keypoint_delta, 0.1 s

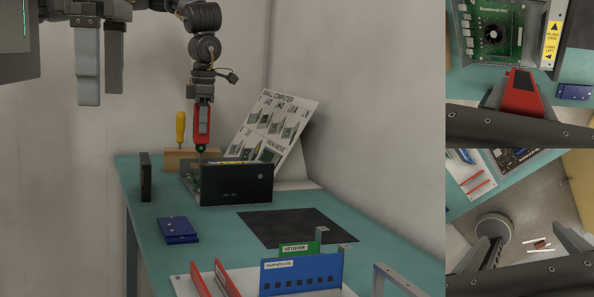R -129 50 509, 0 100 0, 3 0 -100, 110. L -47 215 1235, 0 100 0, 15 0 -99, 42. Base. Camera 411, 1 21 98, 100 -4 0

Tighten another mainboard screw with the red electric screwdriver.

R500500500 L499511501499500510502500490 B500500500
